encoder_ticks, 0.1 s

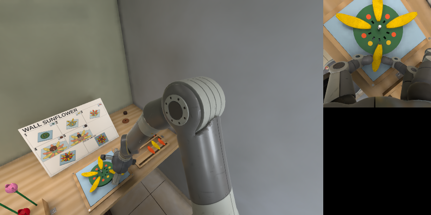R joints -12 24 24 127 26 18 3, 433 344 27, 8 41 -91, 100 -9 5, 20, tips 0 -23 158, 30 125 157, 0 21 160, -30 125 157. Torso joints 687. Base. Camera 27 146 751, 80 -10 -60, -13 -99 0
1914,2323,2321,3490,2347,2257,2088,20,0,-23,158,30,125,157,0,21,160,-30,125,157,687,0,0,2048

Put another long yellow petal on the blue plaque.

1914,2323,2321,3489,2347,2257,2088,4,0,-20,158,30,125,157,0,18,160,-30,124,158,687,0,0,2048
